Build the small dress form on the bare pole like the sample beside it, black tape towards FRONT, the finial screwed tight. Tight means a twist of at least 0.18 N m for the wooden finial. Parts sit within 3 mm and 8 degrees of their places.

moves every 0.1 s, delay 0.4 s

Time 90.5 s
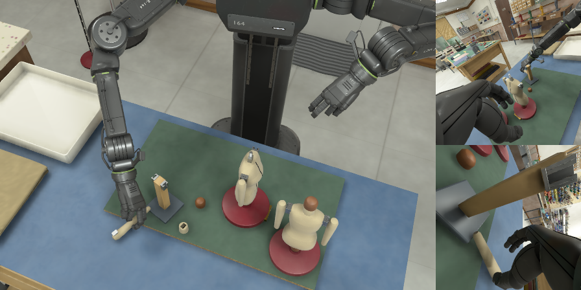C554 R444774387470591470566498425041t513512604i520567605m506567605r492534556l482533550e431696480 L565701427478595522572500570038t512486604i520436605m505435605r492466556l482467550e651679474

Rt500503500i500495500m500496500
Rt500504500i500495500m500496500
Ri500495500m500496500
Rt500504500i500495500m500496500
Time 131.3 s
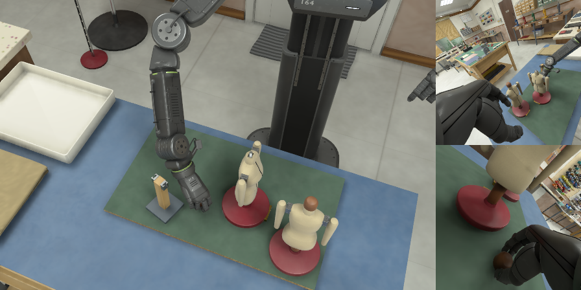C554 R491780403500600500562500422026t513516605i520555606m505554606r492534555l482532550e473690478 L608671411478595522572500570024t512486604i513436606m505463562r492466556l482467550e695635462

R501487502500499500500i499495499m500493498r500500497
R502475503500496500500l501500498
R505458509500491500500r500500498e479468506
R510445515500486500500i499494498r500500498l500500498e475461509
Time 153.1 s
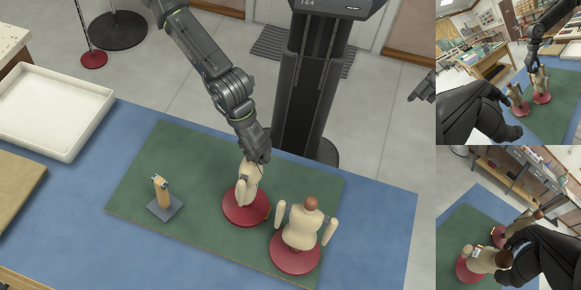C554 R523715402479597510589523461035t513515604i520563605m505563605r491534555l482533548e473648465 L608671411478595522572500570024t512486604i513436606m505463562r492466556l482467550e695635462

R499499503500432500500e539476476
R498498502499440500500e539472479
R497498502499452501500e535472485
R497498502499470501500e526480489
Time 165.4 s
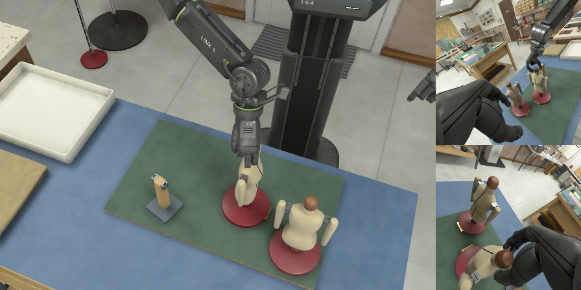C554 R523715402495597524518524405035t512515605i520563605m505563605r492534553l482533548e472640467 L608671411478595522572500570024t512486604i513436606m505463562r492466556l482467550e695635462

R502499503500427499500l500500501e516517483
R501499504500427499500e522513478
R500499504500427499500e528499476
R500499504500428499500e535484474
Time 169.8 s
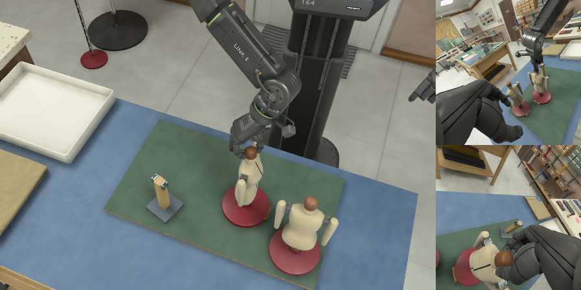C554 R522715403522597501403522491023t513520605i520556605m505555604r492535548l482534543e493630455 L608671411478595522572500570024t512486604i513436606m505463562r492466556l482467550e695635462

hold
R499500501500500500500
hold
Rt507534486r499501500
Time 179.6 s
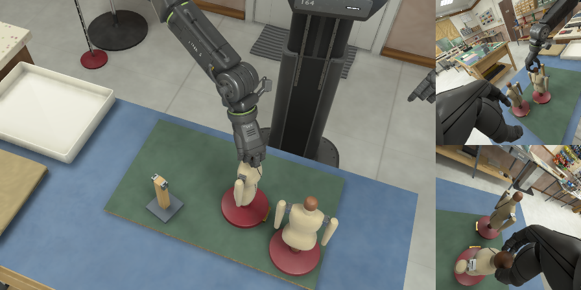C554 R522715401490597520543523413026t512518604i520557606m505557605r492534555l482533550e472641467 L608671411478595522572500570024t512486604i513436606m505463562r492466556l482467550e695635462

R500500501500503500500r500500498
R499500501500508500500i497483494r500500498l500500498
R499500501500513500500
R498500501500516500500t505530488r499500498l500500498
R498500501500517501500
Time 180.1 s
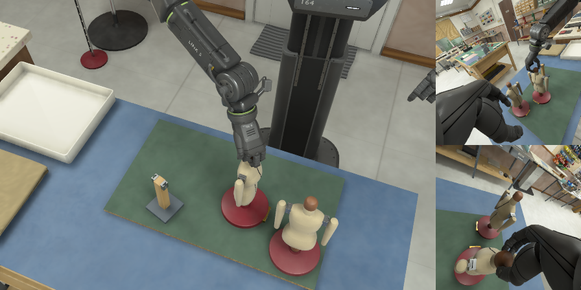C554 R522715402490597520543523413023t512521604i521556605m505556605r492534552l482533547e471641468 L608671411478595522572500570024t512486604i513436606m505463562r492466556l482467550e695635462

R498500501500517501500e505493497
R498500501500517500500t509530488i497483494r500501498l500501499
R498500501499517500500
R498500501499517500500
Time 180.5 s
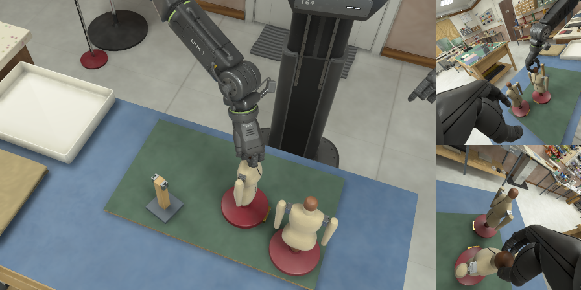C554 R522715402494597522529523407022t509521604i521556605m504556605r492534550l482533545e472640467 L608671411478595522572500570024t512486604i513436606m505463562r492466556l482467550e695635462

R498500501500517500500t513530488m500484493r500501499l500501499
R498500501500515500500
R498500501500512500500
R499500501500509500500t515530488r500501500
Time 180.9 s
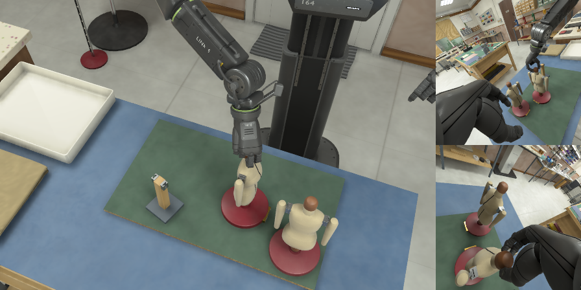C554 R522715402497597523512523403021t507522603i521555605m504556605r492534548l482534544e473638466 L608671411478595522572500570024t512486604i513436606m505463562r492466556l482467550e695636462

R499500501500507500500
R498500502500506500500t518530487i496484494
R498500502500506500500
R499500501500506501500
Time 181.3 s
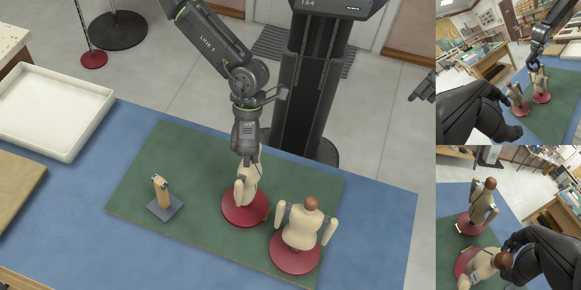C554 R522715401502597523494523403020t505522603i522555605m505556605r492535547l482535543e474638466 L608671411478595522572500570024t512486604i513436606m505463562r492466556l482467550e695635462

R499499501500500500500t519530487i495483493
hold
Rt520530486
hold
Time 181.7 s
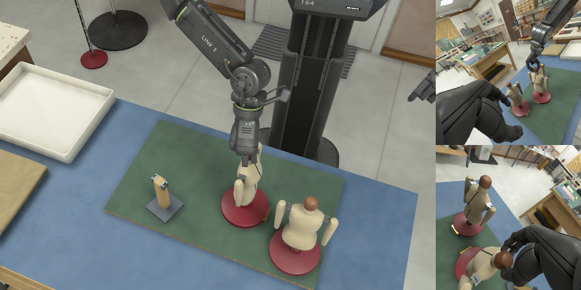C554 R522715402503597523488523403020t505523603i522555605m504556605r492536547l482535543e474638465 L608671411478595522572500570024t512486604i513436606m505463562r492466556l482467550e695635462

hold
R500500501t517530488i495482493m500485493
Rt510514496i497491497m500492497
R500500501500500500500t500499500i501500500m501500500
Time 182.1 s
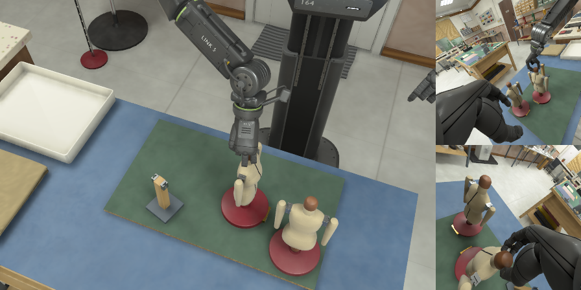C554 R522715402503597523489523403020t507522603i522555605m504556605r492536547l482535543e474638466 L608671411478595522572500570024t512486604i513436606m505463562r492466556l482467550e695636462

Ri501500500m500502500
R501498502t500499500i501501500m500503500
R501489502500501500500t501499500i500502500m500503500
R500478504t501497500i500503500m500504500
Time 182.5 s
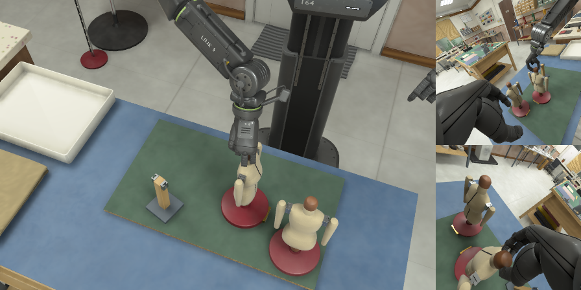C554 R522715401503597523489523403021t508522604i521556605m504555605r492536547l482535543e474638466 L608671411478595522572500570024t512486604i513436606m505463562r492466556l482467550e695635462

R499466515t502492500i499508500m500509500r500499503l500499501
R498460528t503487501i499513500m500513500l500498505e488479522
R497461544t504485501i499516500m501516500r500498504l500499503e482480531
R496467556i499511500m501510500r500499504e478483538
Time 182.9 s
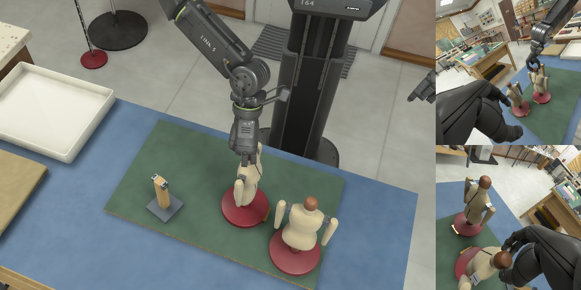C554 R522713402503597523489523403026t507520603i522558605m504559605r492536547l482535543e474637466 L608671411478595522572500570024t512486604i513436606m505463562r492466556l482467550e695636462

R496472562t502494500i499505500r500499504l501500501
R496476560r500500504
R496482549r500500502
R497487536l500500501
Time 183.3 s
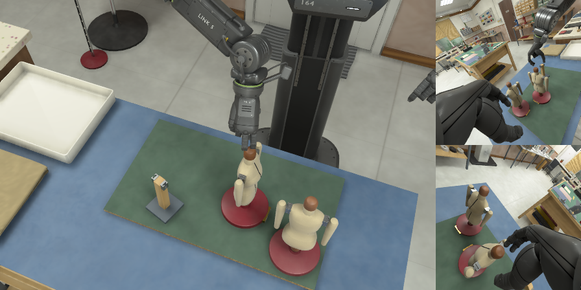C554 R522700412504597522488522403056t511505605i521574606m505574605r492534551l481533546e468630477 L608671411478595522572500570024t512486604i513436606m505463562r492466556l482467550e695636462

R499493521l500500501
Rl500500501
R500499504l500500501
R500499502l500500501
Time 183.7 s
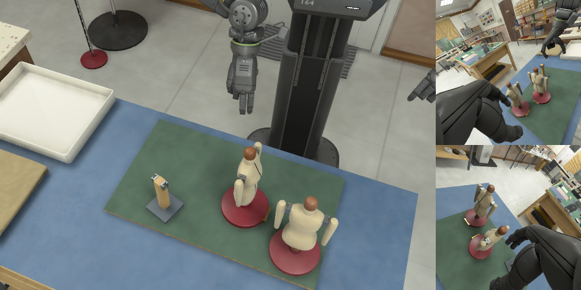C554 R520693429504598522488522403062t512502604i520577605m505576605r492534555l482533547e462629487 L608671411478595522572500570024t512486604i513436606m505463562r492466556l482467550e695635462

Rl500500501
Rl500500501
hold
hold
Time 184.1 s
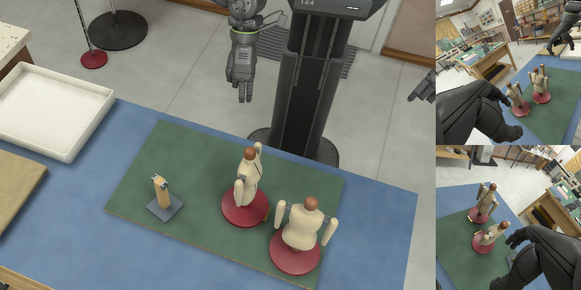C554 R520691434504597523488523403062t512502604i520577605m505576605r492534555l482533548e460629491 L608671411478595522572500570024t512486604i513436606m505463562r492466556l482467550e695635462

R500499502
hold
hold
hold
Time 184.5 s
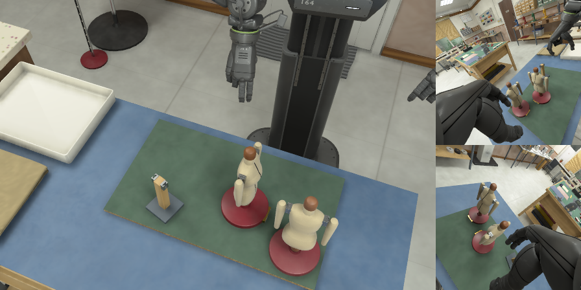C554 R520691434504597523489523403062t512502604i520577605m505576605r492534555l482533549e460629491 L608671411478595522572500570024t512486604i513436606m505463562r492466556l482467550e695635462

hold
hold
hold
hold
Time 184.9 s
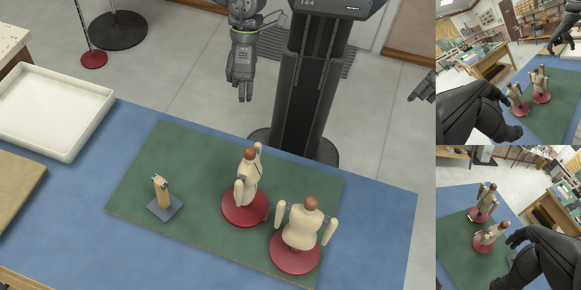C554 R520691434504597523489523403062t512502604i520577605m505576605r492534555l482533549e460629491 L608671411478595522572500570024t512486604i513436606m505463562r492466556l482467550e695635462

done
